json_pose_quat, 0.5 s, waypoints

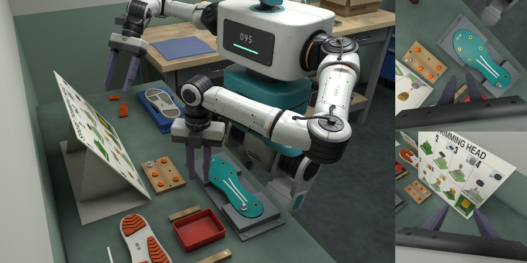R 437 -301 193, 54 19 -82, 34 -94 1, 76. L 423 119 75, -1 1 -100, -63 78 1, 30. Base. Camera 873 688 702, -51 -65 -55, -78 62 -1
{"right": {"position": [0.437, -0.301, 0.193], "rotation": [0.050, -0.939, -0.166, -0.296], "gripper": 0.076}, "left": {"position": [0.423, 0.119, 0.075], "rotation": [0.002, 0.332, -0.943, -0.005], "gripper": 0.030}, "base": [0.000, 0.000, 0.000]}

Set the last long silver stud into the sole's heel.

{"left": {"position": [0.460, -0.024, 0.076], "rotation": [0.001, 0.717, -0.697, 0.002]}}
